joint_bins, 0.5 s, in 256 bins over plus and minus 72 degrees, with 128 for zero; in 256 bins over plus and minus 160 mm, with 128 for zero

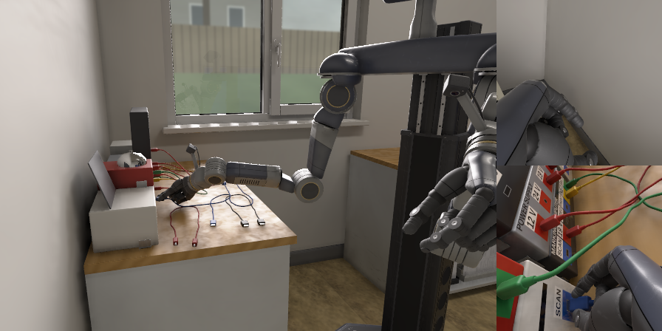R joints 51 19 -20 79 -34 -52 138, 487 -614 804, 81 -41 -41, -55 -78 -30, 1, tips 6 37 122, 16 61 126, 7 45 62, -10 43 56, -22 42 51. L joints -1 27 20 121 4 -91 47, 526 265 995, 56 -47 -68, -65 -76 -1, 18, tips 15 -24 124, 15 -71 125, 6 -43 74, -10 -40 66, -21 -39 60. Torso joints 522. Base. Camera 934 437 1175, -60 -76 -23, -78 62 0

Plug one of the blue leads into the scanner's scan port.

129 127 128 129 129 130 125 0 128 128 128 128 128 128 128 128 128 128 128 128 128 128 128 128 128 128 128 128 128 128 49 128 128 128 128 128 128 128 128 128 128 128 128 128 128 128 128 128 128 128
